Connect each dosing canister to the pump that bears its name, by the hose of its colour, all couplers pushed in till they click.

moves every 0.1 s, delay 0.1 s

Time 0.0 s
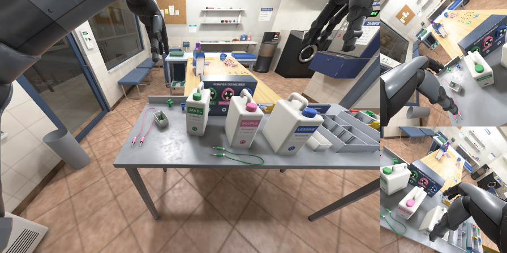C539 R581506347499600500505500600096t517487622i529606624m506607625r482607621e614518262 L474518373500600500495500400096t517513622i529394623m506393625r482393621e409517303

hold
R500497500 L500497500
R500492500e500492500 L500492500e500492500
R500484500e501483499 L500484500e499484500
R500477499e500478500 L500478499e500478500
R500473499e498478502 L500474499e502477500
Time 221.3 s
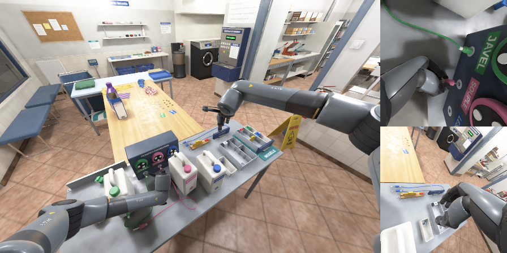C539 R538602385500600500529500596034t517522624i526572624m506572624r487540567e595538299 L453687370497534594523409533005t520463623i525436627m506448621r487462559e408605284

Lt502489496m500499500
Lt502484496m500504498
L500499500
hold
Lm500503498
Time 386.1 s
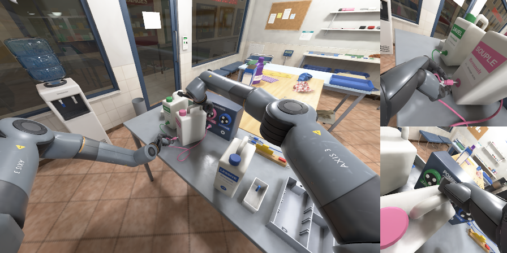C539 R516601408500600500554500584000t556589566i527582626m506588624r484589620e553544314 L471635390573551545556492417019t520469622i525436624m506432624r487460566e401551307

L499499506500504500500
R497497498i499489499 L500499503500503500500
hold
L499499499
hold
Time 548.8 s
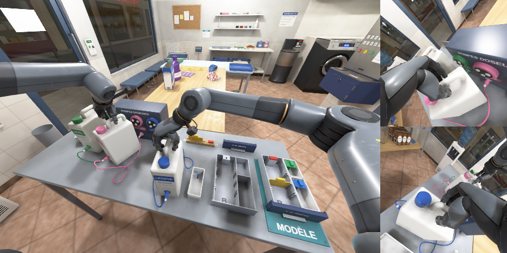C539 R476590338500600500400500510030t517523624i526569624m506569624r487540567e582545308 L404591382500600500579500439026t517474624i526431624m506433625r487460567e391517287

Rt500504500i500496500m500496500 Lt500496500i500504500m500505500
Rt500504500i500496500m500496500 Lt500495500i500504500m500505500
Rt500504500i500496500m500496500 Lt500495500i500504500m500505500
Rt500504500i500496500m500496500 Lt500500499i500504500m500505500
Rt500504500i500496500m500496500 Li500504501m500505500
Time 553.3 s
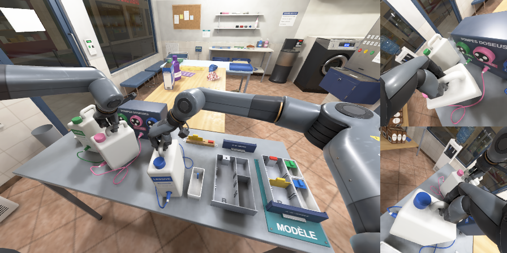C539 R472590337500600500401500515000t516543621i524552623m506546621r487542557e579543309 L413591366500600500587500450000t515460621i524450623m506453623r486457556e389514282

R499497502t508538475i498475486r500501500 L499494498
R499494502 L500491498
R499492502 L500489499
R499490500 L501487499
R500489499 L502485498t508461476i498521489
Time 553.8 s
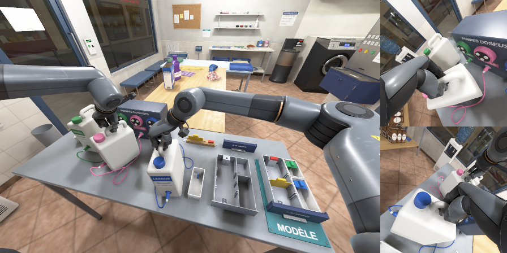C539 R472590337501600500401501515000t517543621i524552623m506546621r486543557e579542308 L413591365500600499587499450000t515460621i524449623m506453623r486457556e390514280

R500487497 L503483497
R500486496 L504482497
R500485496t508539474i498477488m500485489 L504481497
hold
R501484495
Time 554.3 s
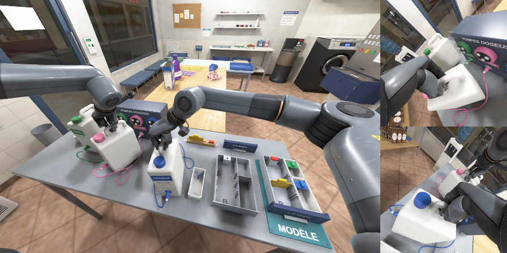C539 R472590337501600499401502515000t516543621i524552624m506546621r486543557e580542307 L413590365501600499587498451000t515459620i524448623m506452624r486457556e390514279

hold
L502484495
hold
hold
hold
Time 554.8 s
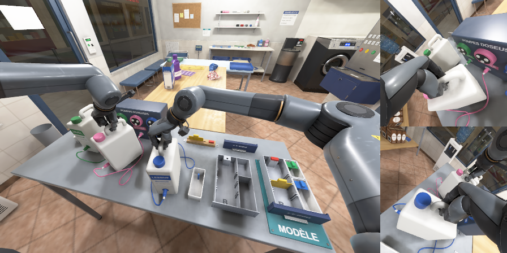C539 R472590337501600499401501515000t516543621i524552624m506546621r486543557e580542307 L413590365501600499587498451000t515459621i524448623m506452624r486457556e390514278

hold
hold
hold
hold
R502485492 L504484491501499501500
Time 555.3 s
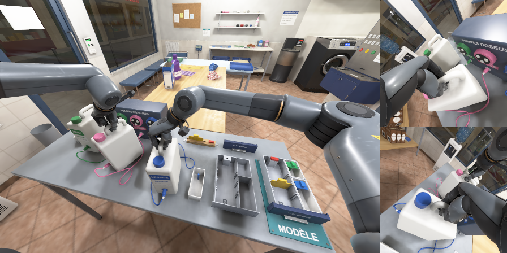C539 R472590337501600500401501515000t516542621i524552624m506546621r486543557e580542307 L413590365501600499587499451000t515459620i524448623m506452624r486457556e390514278

R502484492 L506483489501497501500
R502484491501501501500 L507482487501495502500
R501484490501502501500 L508482486501494502500
R501484489 L508484485500494501500
R501484489500502500500 L508475485500494501500
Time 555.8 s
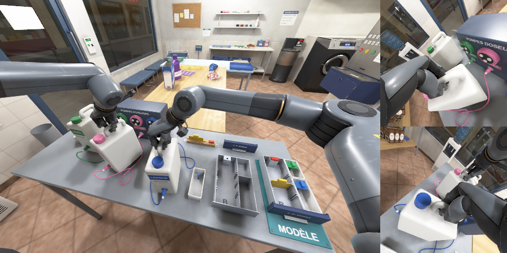C539 R471589336500600500401500517000t516542621i524553624m506546621r486543557e580541306 L415589362501600500591499459000t515459621i524448623m506452624r486457556e390513278

R501476489 L507476485500494502500
R501476489501501500500 L507480486501494502500
R502480490501501501500 L506486486500495501500
R502487491 L506485489500496501500
R502487493501501501500 L505486491500497502500
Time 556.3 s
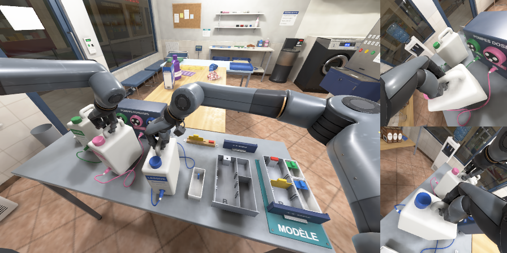C539 R471587335501600499402501519000t517542621i524553624m506546621r486543557e580539307 L416586358501600499595499469000t515459620i524448623m506452624r486457556e391513279

R502486493 L505486492
hold
hold
hold
hold
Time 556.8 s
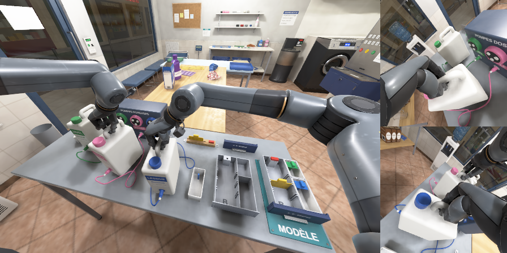C539 R470587334500600500402501520000t516542621i524553624m506546621r486543557e580539306 L417587357501600499595499470000t515459620i524448623m506452624r486457556e391512279

hold
hold
hold
hold
hold
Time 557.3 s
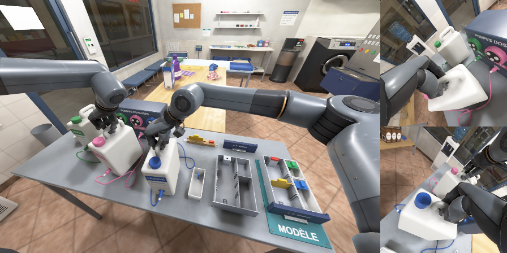C539 R470587334501600499402501520000t516542621i524553624m506546621r486543557e580539306 L417587357501600499595499470000t515459620i524448623m506452624r486457556e391512279

hold
R502487490 L503487496
R502489487 L502489498
R502491488 L502492498
R502493491 L502493498
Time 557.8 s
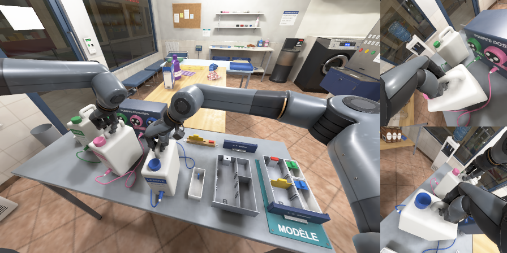C539 R470588333500600500402501520000t516542621i524553624m506546621r486543557e580539306 L416588359501600499595499470000t515459620i524448623m506452624r486457556e391513280

R503493496 L501493500
R505493500 L500492503
R506491504 L500491506e508498509
R506492504 L501491507e508498509
R505492503 L501491505e506500508
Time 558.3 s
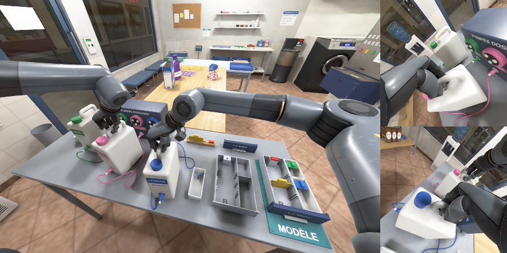C539 R471591335500600499402500520000t516543621i524552624m506546621r486543557e580541307 L415591364500600499595499470000t515459620i524448623m506452624r486457556e393513283

R504493502 L501491502e504500505
R503493500 L501490499e503499503
L501490497e502499501
R502493497 Le501499500
hold
hold
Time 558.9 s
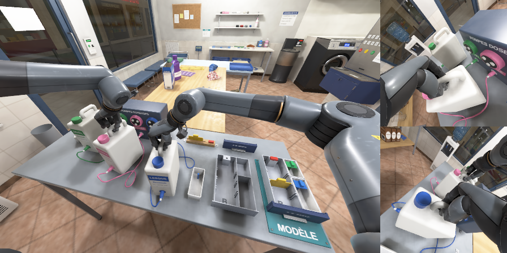C539 R471591338500600500402500519000t516543621i524552624m506546621r486543557e580542307 L414592367500600499595500470000t515459620i524448624m506452623r486457556e394514286

hold
R501502498t506531482i499482491m500489493 L501486496
R500501500t502511496i499494498m500496498 L501482497
Rt500499500i500501500m500501500 L501478496
Rt499499500i500501500m500501500 L501477495
R502500498t499499500i500502500m500502500 L501481493
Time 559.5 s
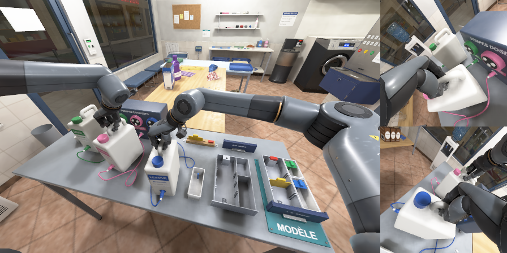C539 R471591339499600500402499520000t517540622i524553624m506547621r486543557e579543308 L414589367500600500595500470000t515459620i524448624m506451624r486457556e393513285

Rt499500499i500503500m500503500 L501484490
Rt499498499i501506500m500509501r500499501 L501485488
R502501496t499492500i501512501m500516503r500499505 L502486488
Rt500485500i502517501m500521503r500497507 L502487490e500497496
Rt500478500i502519501m500522503r500498507 L502488492e500497497
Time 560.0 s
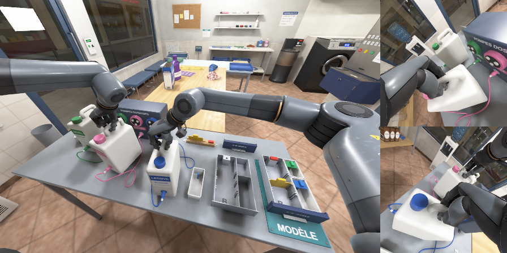C539 R471591339499600500402499520016t516529623i525562624m506559623r487542560e579542308 L414588363500600500595500470000t515459620i524448624m506452624r486457556e392513282

Ri501515500m500518501r500499505 L502489493e500498498
Rt500492500i501509500 L503491495e501498500
Rt500500501 L503493497e503499503
Rr500500501 L503494499e504499504
L503495500e504500505
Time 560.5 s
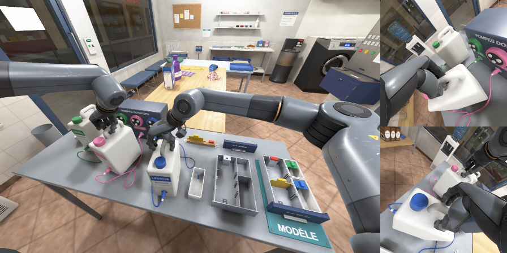C539 R471592339500600500402500520053t516511623i527580625m506581624r487540566e579543308 L413590361500600499595500470000t515459620i524448624m506451624r486457556e392513282

L503494501e504500505
L502494499e503500504
Le502499502
hold
hold
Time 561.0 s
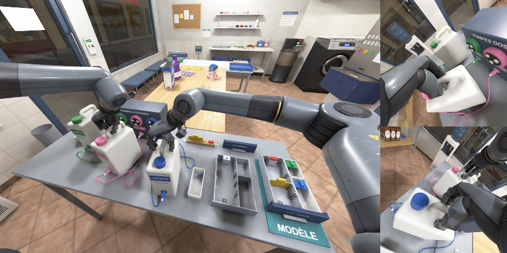C539 R471592339500600500402500520052t516512624i527580625m506581624r487540567e579543308 L413592364500600499595500470000t515459620i524448624m506452624r486457556e392514284

hold
hold
R503497495
R503496494
R503496495
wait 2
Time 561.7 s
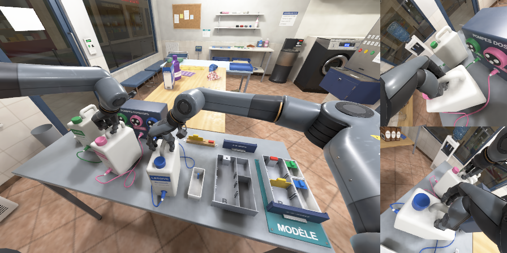C539 R472591338500600500402500520052t516512624i527580625m506581624r487540567e579542308 L413592364500600500595500469000t515459620i524448624m506452624r486457556e392514284

R502489497 L501491498t507467481i498519490m500518488
R502479497 L500500500500499500500t503485494i499509497m500508496
R503469496 Lt500501500i500501500m500501500
R504464496 Lt500501500i500499500m500499500
R509462493 Lt499501499i500499499m500499499
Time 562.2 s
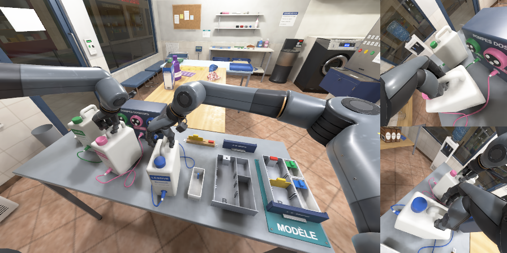C539 R472584339500600500402500520052t516512624i527580625m506581624r487540567e579539308 L413592365501600500595499470000t515460621i524446624m506451624r486457556e392514286

R517463487 Lt500501500i500499499m500499499
R525469478 Lt500504500i500496500m500496499r500500501
R531479472 Lt501513502i501488501m500483500r500501505
R534489471 Lt501518502i502481500m500476499
R533495474 Lt501521502i502479500m500470498r500501505
